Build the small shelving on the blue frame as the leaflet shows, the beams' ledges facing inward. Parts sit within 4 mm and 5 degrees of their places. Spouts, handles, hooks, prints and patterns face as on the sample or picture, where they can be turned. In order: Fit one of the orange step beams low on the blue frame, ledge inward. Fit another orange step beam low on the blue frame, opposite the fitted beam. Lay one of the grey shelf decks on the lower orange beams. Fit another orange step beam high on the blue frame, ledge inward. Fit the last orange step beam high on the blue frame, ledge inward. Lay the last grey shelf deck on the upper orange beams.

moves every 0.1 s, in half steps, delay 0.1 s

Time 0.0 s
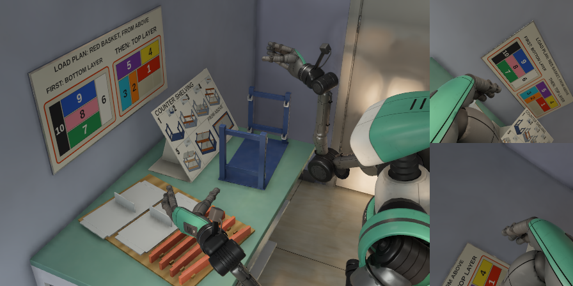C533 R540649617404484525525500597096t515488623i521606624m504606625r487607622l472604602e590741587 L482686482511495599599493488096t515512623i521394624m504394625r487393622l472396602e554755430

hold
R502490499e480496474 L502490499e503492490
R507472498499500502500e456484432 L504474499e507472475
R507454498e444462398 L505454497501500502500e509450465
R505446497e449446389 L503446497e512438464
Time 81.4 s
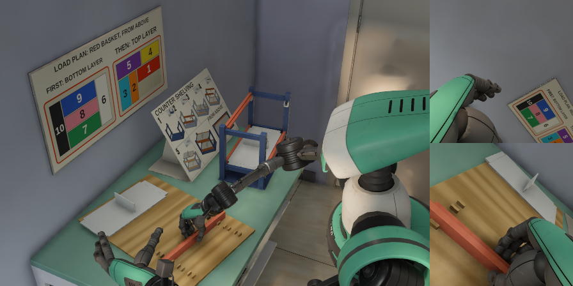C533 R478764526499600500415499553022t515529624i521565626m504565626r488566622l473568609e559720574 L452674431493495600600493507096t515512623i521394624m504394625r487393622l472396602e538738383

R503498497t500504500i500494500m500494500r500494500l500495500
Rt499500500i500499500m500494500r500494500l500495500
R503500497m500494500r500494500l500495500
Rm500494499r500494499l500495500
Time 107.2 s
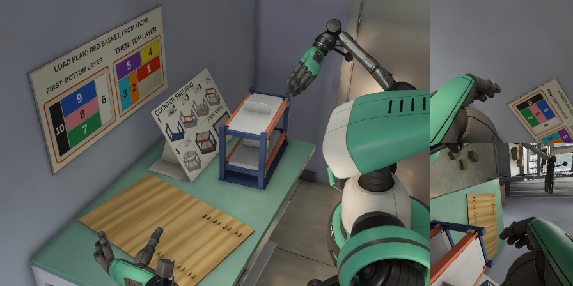C533 R565680622436574518481507402085t515497625i521597626m504597625r487597621l473597606e638675576 L452674431493495600600493507096t515512623i521394624m504394625r487393622l472396602e538738383

hold
hold
hold
hold
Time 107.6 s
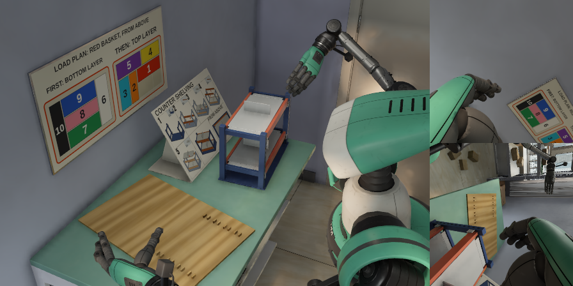C533 R565680622436575518481507402085t515497625i521597626m504597625r487597621l473597606e638675576 L452674431493495600600493507096t515512623i521394624m504394625r487393622l472396602e538738383

hold
hold
hold
hold
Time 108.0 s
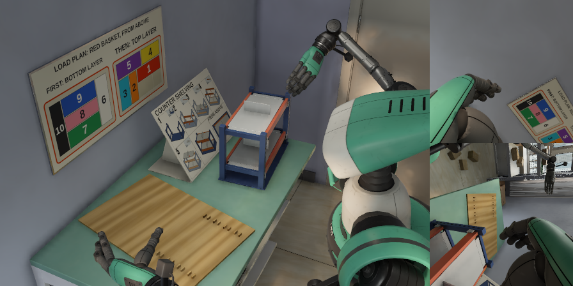C533 R565680622436575518481507402085t515497625i521597626m504597625r487597621l473597606e638675576 L452674431493495600600493507096t515512623i521394624m504394625r487393622l472396602e538738383

done
